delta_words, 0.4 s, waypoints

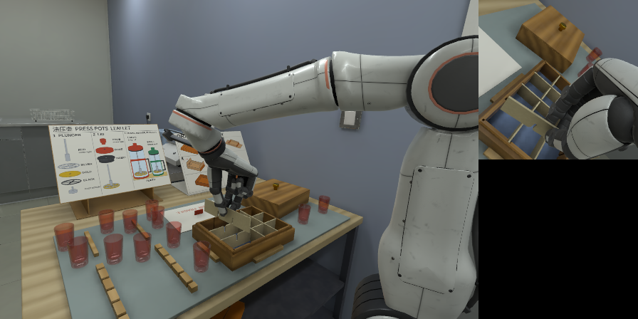R -19 289 637, 2 100 3, 64 -3 77, 0, tips 21 57 176, 33 76 178, 9 75 178, -15 61 80, -31 59 73. Base. Camera 1278, 1 23 97, 100 -6 0

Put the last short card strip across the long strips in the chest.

R right 15 down 19 away 26 tipaway 1 cw 10 tipright 1t501517494i498492497m499491495r500500500l501500500 B500500500
